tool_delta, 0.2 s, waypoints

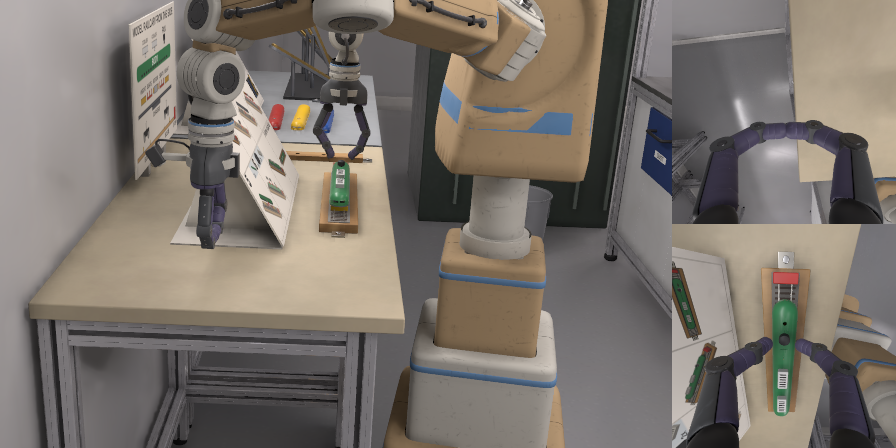R 29 461 1694, 0 100 0, 100 0 -3, 26, tips 0 -22 146, 0 21 147. L -152 442 1106, 0 100 0, 7 0 100, 0, tips 0 8 125, 0 -4 126. Base. Camera 548, 1 34 94, 100 -4 0

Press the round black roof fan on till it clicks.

R499500498500500500500t500500500i500500500 L500500500t500488493i500518486 B500500500
